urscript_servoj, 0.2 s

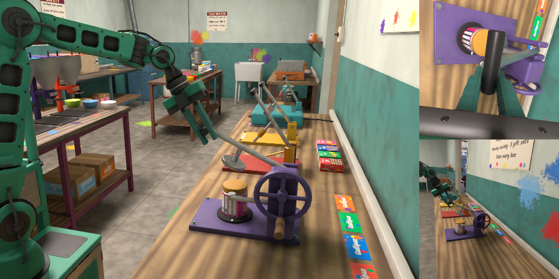R joints -72 6 -12 103 39 46 -64, 679 321 289, 51 0 -86, 86 0 51, 24. Camera 921 -630 587, -23 93 -29, 97 25 0
servoj([-1.2490, 0.1097, -0.2106, 1.8033, 0.6737, 0.8065, -1.1176])
rq_move(208)

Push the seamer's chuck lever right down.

servoj([-1.2102, 0.1226, -0.1890, 1.8735, 0.5584, 0.8068, -1.0167])
rq_move(215)
